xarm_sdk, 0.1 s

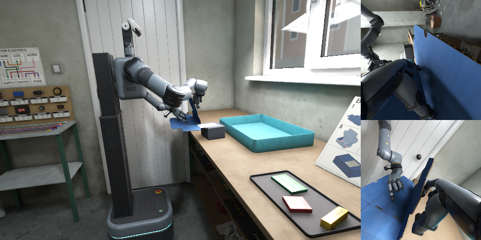R 476 30 955, 6 33 -94, 12 94 33, 28, tips 17 15 108, 27 76 108, 6 44 75, -13 40 67. L 428 203 817, 82 -11 -56, 7 99 -9, 73, tips 16 13 121, 29 -108 122, 6 -44 75, -13 -40 67. Base. Camera 125 -1328 1192, 16 96 -23, 98 -18 -6
right.set_servo_cartesian([476.4, 30.5, 955.0, 160.7, 0.6, 172.3])
right.set_gripper_position(251)
right.move_thumb(17.1, 15.2, 107.7)
right.move_index(26.7, 76.2, 108.4)
right.move_middle(5.6, 43.9, 74.9)
right.move_ring(-13.1, 40.4, 66.9)
left.set_servo_cartesian([428.2, 202.9, 817.1, -171.3, 55.5, -177.0])
left.set_gripper_position(642)
left.move_thumb(15.9, 13.0, 120.7)
left.move_index(29.3, -108.5, 122.3)
left.move_middle(5.6, -43.5, 75.3)
left.move_ring(-13.1, -39.8, 66.6)
base.move(0.0, 0.0, 0.0)

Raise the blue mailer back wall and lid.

right.set_servo_cartesian([452.9, 49.1, 926.4, 167.0, 0.0, 176.3])
right.set_gripper_position(255)
right.move_thumb(17.5, 14.7, 108.4)
right.move_index(26.7, 77.2, 109.4)
right.move_middle(5.6, 43.1, 74.1)
right.move_ring(-13.2, 40.3, 67.0)
left.set_servo_cartesian([426.7, 203.9, 805.4, -170.1, 53.9, -175.3])
left.set_gripper_position(508)
left.move_thumb(32.8, 9.9, 121.9)
left.move_index(29.3, -103.5, 124.3)
left.move_middle(5.6, -44.1, 75.5)
left.move_ring(-13.0, -39.9, 66.5)
